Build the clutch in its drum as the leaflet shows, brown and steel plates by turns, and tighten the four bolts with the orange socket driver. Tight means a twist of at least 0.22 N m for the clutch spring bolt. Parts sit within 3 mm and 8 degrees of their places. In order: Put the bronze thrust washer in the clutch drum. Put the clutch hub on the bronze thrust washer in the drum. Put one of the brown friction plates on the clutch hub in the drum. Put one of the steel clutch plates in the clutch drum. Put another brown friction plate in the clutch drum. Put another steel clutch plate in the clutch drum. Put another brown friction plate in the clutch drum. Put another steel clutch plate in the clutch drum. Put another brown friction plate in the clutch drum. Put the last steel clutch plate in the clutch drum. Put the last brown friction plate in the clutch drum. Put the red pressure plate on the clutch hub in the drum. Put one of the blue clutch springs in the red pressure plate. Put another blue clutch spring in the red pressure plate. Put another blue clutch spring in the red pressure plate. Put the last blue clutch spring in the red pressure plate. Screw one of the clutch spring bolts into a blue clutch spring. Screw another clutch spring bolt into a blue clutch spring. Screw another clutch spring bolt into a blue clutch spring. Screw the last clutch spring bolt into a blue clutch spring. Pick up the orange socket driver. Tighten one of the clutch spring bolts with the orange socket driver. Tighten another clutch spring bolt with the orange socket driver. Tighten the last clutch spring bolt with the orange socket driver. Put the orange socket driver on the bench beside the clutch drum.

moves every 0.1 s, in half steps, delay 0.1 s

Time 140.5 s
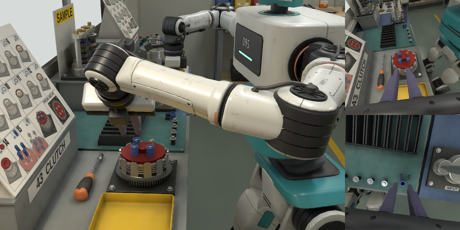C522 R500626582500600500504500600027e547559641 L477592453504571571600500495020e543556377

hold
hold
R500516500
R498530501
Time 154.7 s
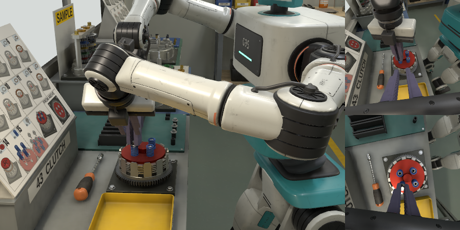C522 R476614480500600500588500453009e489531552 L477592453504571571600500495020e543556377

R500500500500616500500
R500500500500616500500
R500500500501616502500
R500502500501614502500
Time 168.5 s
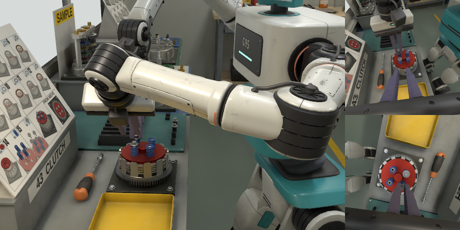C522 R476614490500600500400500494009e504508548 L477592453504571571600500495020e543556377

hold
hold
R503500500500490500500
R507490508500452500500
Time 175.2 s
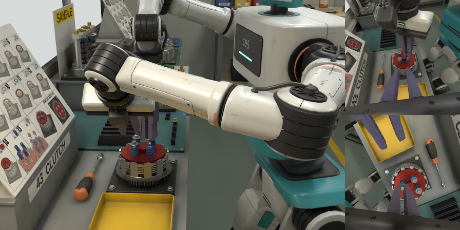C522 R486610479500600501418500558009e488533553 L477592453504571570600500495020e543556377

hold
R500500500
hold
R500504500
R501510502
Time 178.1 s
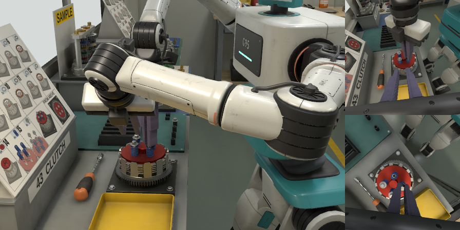C522 R486613479500600499556499417009e503511544 L477592453504571571600500495020e543556377

R498502501500612500500e502500496
R498502501500614500500e499502498
R500502500500614500500e499502498
R500502500500612500500e499502498
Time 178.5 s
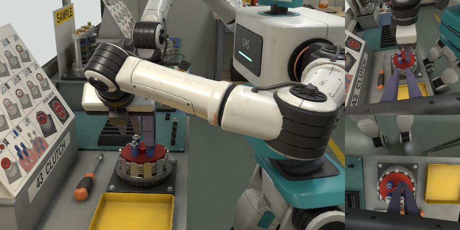C522 R486613479500600500473499404009e505509542 L477592453504571571600500495020e543556377

R498502501502612499500e499502498
R498502501502610499500e503498495
R500502500500592500500
R500502500500568500500
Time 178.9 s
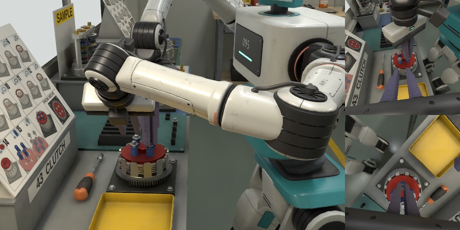C522 R486614479500600500411500455009e505509541 L477592453504571571600500495020e543556377

R500502500500542500500
R500502500500524500510
hold
R498502501500502500500
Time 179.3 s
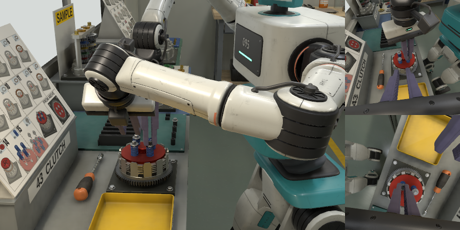C522 R486614479500600500401500483009e508507539 L477592453504571571600500495020e543556377

hold
hold
hold
R501498502500492500500
R502488511500454500500
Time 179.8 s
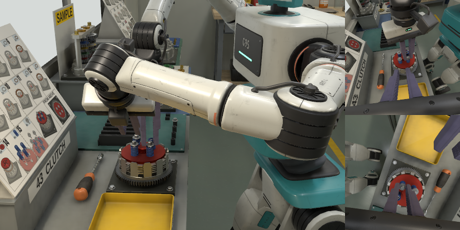C522 R486614479500600500401500483019e509507539 L477592453504571571600500495020e543556377

R503476524500414500503
R504478544500396500500
R505488564500394500500
R509494577500394500500
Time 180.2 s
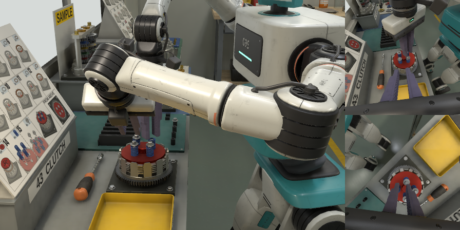C522 R486610485500600500424500434022e505507549 L477592453504571571600500495020e543556377

R510498581500394500500
R511502583502394499500
R513504582503394500500
R513508582501392502500
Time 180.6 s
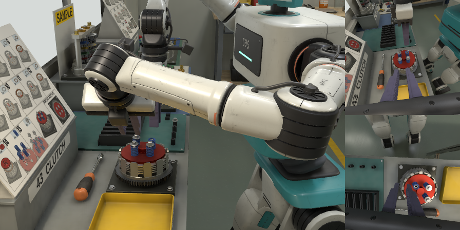C522 R488609502500600499496499400022e500510570 L477592453504571571600500495020e543556377

R514510583500392500500
R517514583502394499500e506534590
R517516581502394499500e513534585
R517516581503394500500e518540585
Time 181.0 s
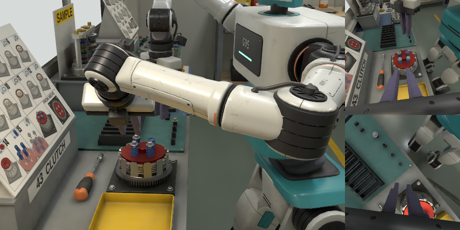C522 R492612521500600499570500429022e500517591 L477592453504571571600500495020e543556377

R516516582503394500500e525544587
R517516581502392499500e534544585
R517516581502392499500e542546582
R517516581502394499500e551550583
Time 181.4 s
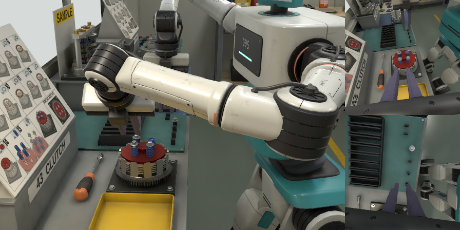C522 R495615539500600499600500502022e506527611 L477592453504571571600500495020e543556377

R517516581503394500500e557556578
R516520579503392500500e562554568
R515524572503392500500
R513528560502394499500
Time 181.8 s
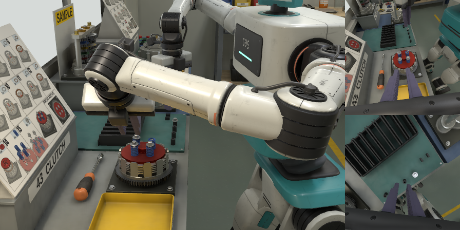C522 R499619556500600499567501575022e520539628 L477592453504571571600500495020e543556377

R509532550502400499500
R505534530503438500500
R502530509
R500518500
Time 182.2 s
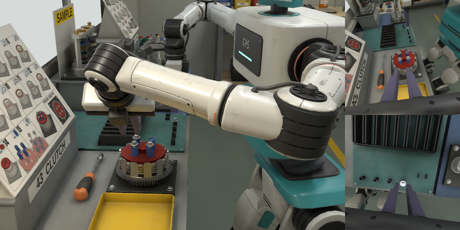C522 R502626567500600499506501600022e530550636 L477592453504571571600500495020e543556377

R500506500500500500500
hold
hold
R499502498500508500500
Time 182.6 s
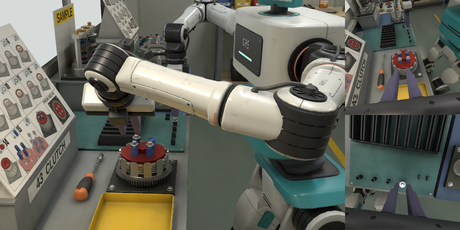C522 R502628567500600500505500600022e530550636 L477592453504571571600500495020e543556377

R499504498500518500500
R500506500500528500500
R500506500500532500500e500514503
R500508500500530500500
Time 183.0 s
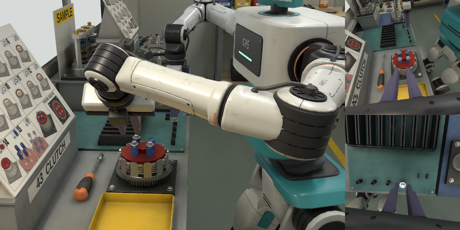C522 R502629567500600500517500599022e530551636 L477592453504571571600500495020e543556377

R500512503500526500500
R500516500500518500500
R500520500500510500500
R500514500
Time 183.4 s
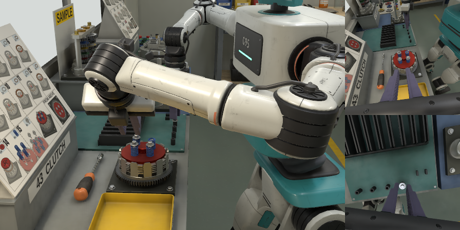C522 R502632567500600500536500593022e529553636 L477592453504571571600500495020e543556377

hold
hold
R500500500500500500485
hold
hold
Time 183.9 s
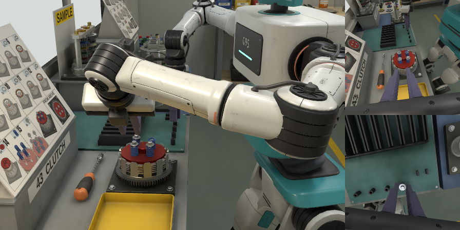C522 R502633567500600500537500593022e529553636 L477592453504571571600500495020e543556377

hold
R500496500
R500472500
R499448496500498500496
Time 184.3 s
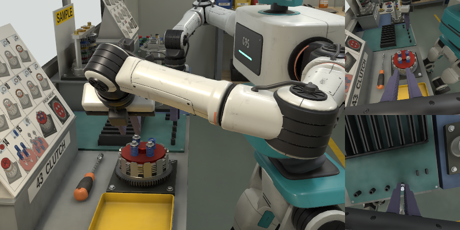C522 R502632567501600500537500593010e529553636 L477592453504571571600500495020e543556377

R493436474500488500500
R487438448500478500500e444450464
R482454431502470499500e426440448
R480470422500466500500e422448435
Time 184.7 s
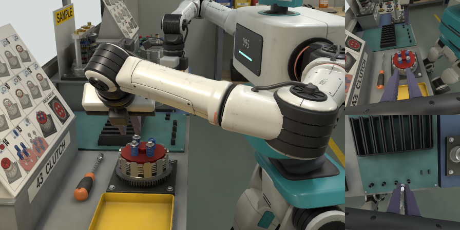C522 R499619559500600500526500596010e524547632 L477592453504571570600500495020e543556377

R480478419500464500500e427456431
R479478421497464500500e438464429
R479478421497466500500
R480478419497466500500
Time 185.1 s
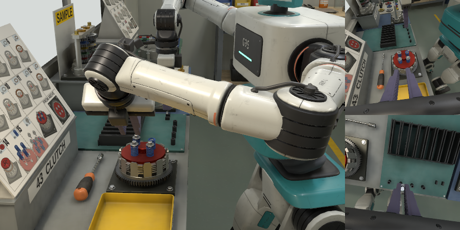C522 R495614542500600501499499600010e507536617 L477592453504571570600500495020e543556377

R480478419498464501500
R479478421500464500500
R479478421500464500500e467482423
R480478419498464501500e473484426
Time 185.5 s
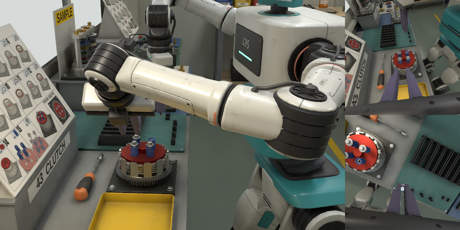C522 R490609524501600501472499596010e496532600 L477592453504571570600500495020e543556377

R483480422498466501500e477490430
R485484428498466501500e481496432
R489490433498464501500e484500439
R493492437497464500500e487504442
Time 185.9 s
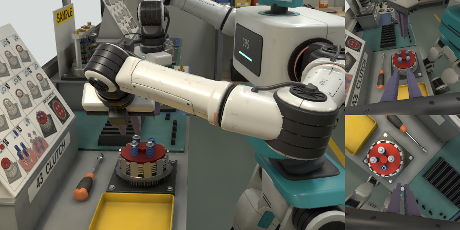C522 R486605507500600501447499585010e491529583 L477592453504571570600500495020e543556377

R497496442498466501500e490506445
R501502443498466501500e491508447
R502506448500466500500e494508450
R500510455500470500500
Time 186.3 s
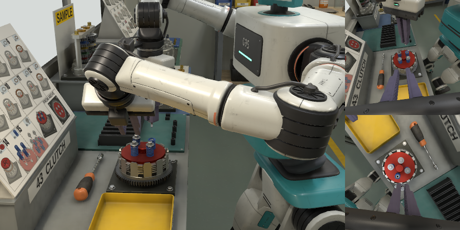C522 R486605494500600501426500568010e488531570 L477592453504571570600500495020e543556377

R499522472498482501500
R499530487498492501500
R502522499
hold
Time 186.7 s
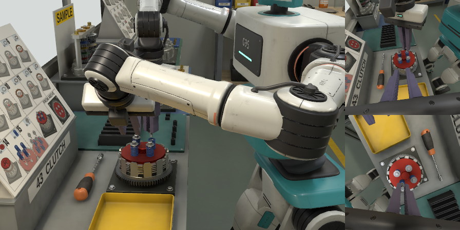C522 R486609489500600501419500558010e487534563 L477592453504571570600500495020e543556377

R500500500
hold
R500500500
R500504500
R500510500
R500512500
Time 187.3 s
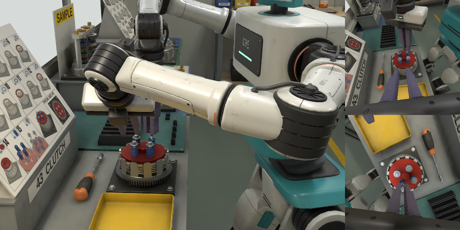C522 R486610489500600500419500558010e487534563 L477592453504571571600500495020e543556377

R500512500
R500512500
hold
hold
